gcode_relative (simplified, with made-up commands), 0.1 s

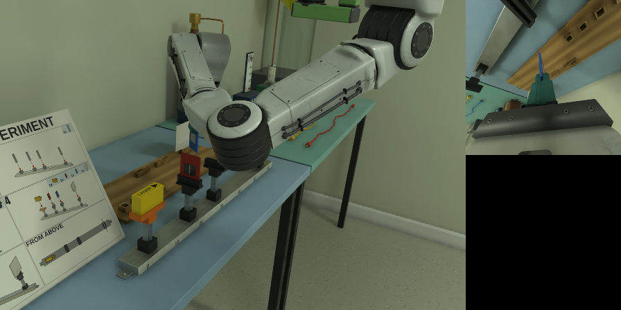R 774 -4 184, 29 -20 -94, 56 83 0, 3. Base. Camera 209 901 541, 41 -83 -37, -88 -47 8

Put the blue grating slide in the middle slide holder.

G91 G1 X-11.5 Y5.0 Z4.9 A-0.1 B0.0 C4.2 S0.1
